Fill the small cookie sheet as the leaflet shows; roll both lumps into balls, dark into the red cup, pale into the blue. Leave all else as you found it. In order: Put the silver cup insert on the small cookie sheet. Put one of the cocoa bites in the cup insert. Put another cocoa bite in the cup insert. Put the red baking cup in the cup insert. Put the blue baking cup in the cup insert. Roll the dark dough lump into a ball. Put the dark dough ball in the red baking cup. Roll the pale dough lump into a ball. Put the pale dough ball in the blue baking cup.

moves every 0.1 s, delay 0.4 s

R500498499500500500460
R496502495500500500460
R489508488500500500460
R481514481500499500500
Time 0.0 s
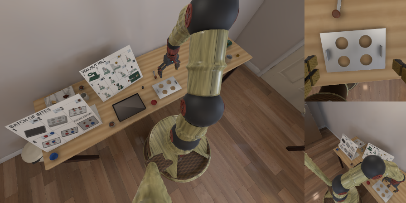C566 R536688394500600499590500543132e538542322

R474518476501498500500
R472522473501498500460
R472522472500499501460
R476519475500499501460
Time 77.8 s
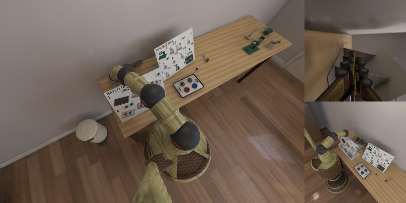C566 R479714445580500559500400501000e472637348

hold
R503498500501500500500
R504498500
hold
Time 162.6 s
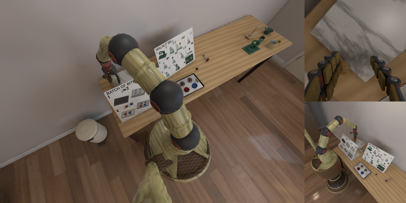C566 R425716394500600500599500484060e480578334

R499496499500481500500
R498496498500481500500
R498496498500481500500
R498496499500481500500
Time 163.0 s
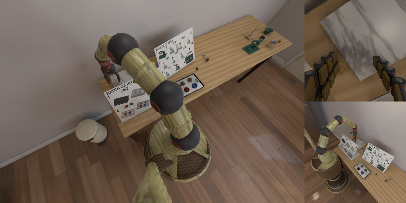C566 R424714394500600500600500509070e480577333

R498497499500481500500
R497497498500481500500
R497497498501481500500
R498496498501481500500
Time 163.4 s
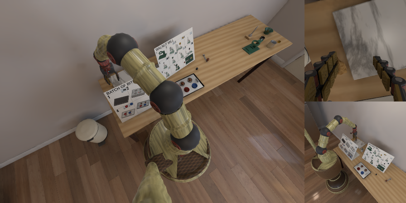C566 R423713393500600500594500533070e480577333

R499496498500481500500
R498497499500481500500
R498497499500482500500
R498497498500482500500
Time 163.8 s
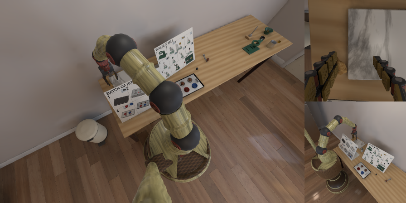C566 R421712393500600500579500562070e479577332

R498496498500481501500
R498496499500481501500
R498497499500482500500
R498497499500483500500
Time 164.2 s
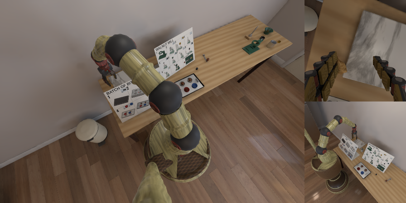C566 R420712393500600500558500581070e478577332

R499497499500485500500
R499497499500488500500
R500498499500493500500
R501498499
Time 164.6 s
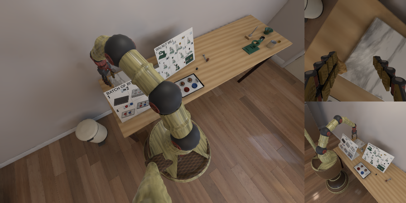C566 R418711392500600500536500593070e478577332

hold
hold
hold
R502498501500501500480
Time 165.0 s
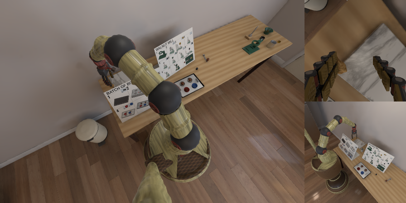C566 R418711392500600500519500598070e477578332

R507501510
R513504520
R518506527500501501500
R520506528500502501500
R522505528501502500500
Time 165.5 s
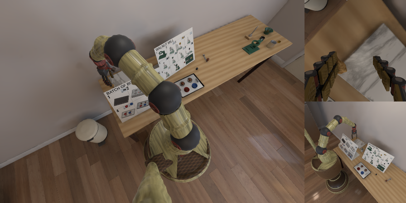C566 R418711392500600500520500598070e478578332

R524504526
R526501523
R528499522
R530499520
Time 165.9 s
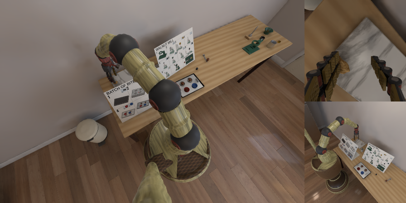C566 R424714403499600499522501598058e481582338

R531499519
R532498519
R532498519
R531498518
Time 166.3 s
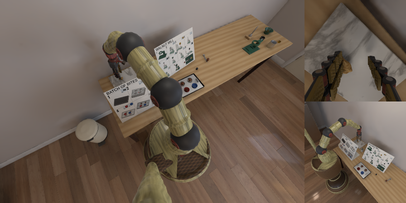C566 R435716413500600500522500597050e486584343

R531498518
R532498519
R532499519
R532499518
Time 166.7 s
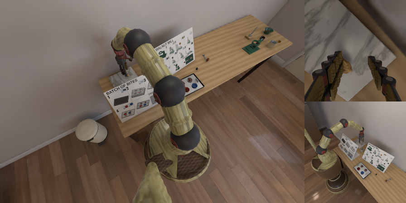C566 R447716421500600500522500598050e492584348

R530499517
R524503514
R518508510
R511511506
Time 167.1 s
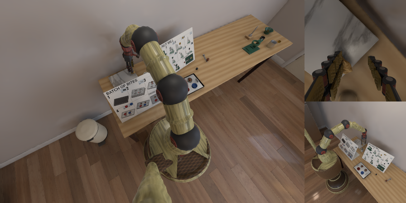C566 R460716429500600500522500598050e499584352

R506511502
R500509498
R496507496
R493504495
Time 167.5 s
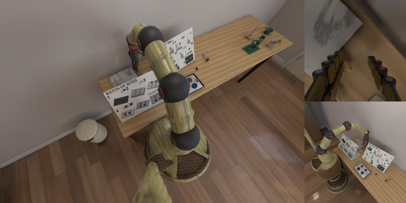C566 R470718436499600500522500598050e504587356

R492503494
R492502494
R493502494
R494500495
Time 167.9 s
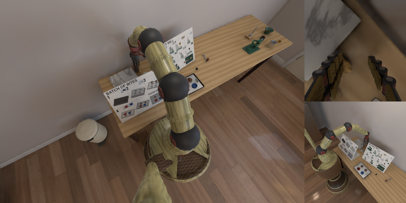C566 R471723436500600500522500598050e503590357

R495499495
R495499496
R495499496
R495499495
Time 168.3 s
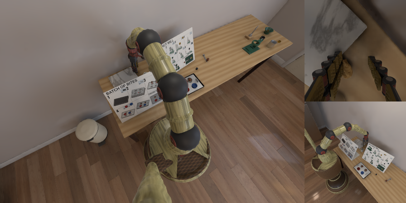C566 R467724434500600500522500597050e501590356

R495499495
R495499495
R495499496
R495499496
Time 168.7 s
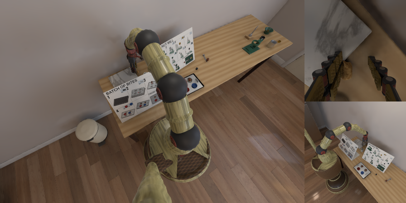C566 R465724432500600500522500598050e500590356

R495499496
R497499497
hold
hold
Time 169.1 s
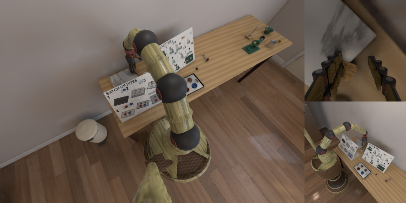C566 R463724431500600500522500598050e499590355

R497497496
R493495494
R491493493
R491492493
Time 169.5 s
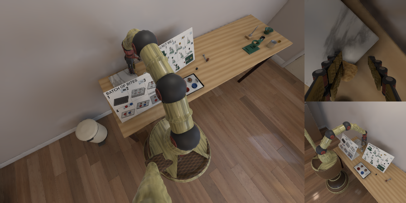C566 R461724430500600500522500598050e498590354

R491492493
R492492493
R492493493
R492493493
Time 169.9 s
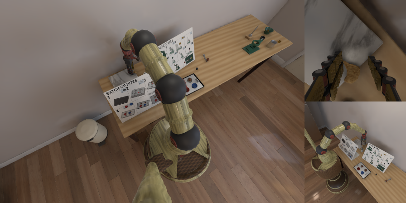C566 R458723428500600500522500598050e497589353

R492494493
R491494494
R491494493
R491494493
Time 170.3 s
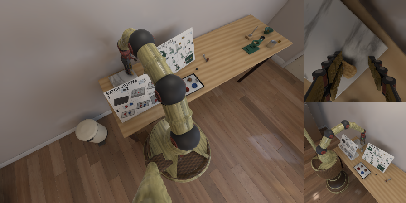C566 R454721425500600500522500597050e495587351

R492495493
R491495493
R491495493
R491496493
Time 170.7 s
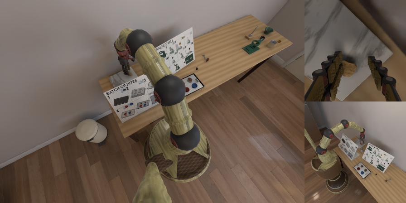C566 R450719422500600500522500597050e493586349

R491496493
R491496494
R495497496
hold
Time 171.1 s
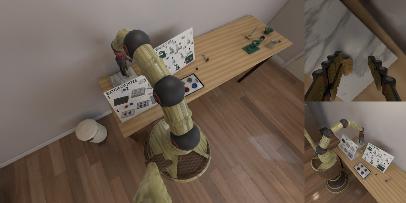C566 R445718420500600500522500598050e491585347

hold
hold
R501498499
hold
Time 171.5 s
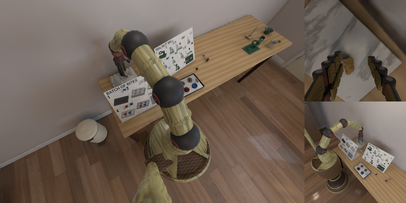C566 R442717418500600500522500598050e489584346

hold
hold
hold
hold
hold
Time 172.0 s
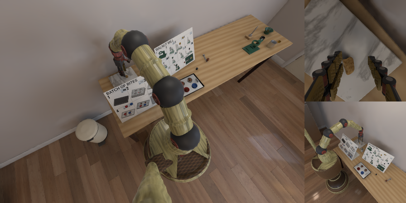C566 R442717418500600500522500598050e489584346

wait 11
R500498497500504500525
R498499495501508500500
R497499495501509500500
R498499494501509500500
R498499494500510499500
R498499494500510499500
R497499495501509500500
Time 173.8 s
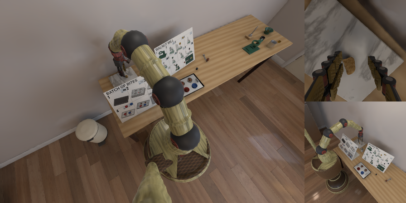C566 R442717417500600500526500597050e488584345

R498499494501509500500
R498498494501510500500
R498498494501510500500
R498499495501509499500
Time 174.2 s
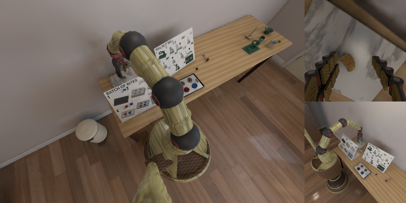C566 R440717415501600501540498592066e487584344

R498499495501509499500
R497499495500509500500
R497498494500509500500
R498498494501509500500
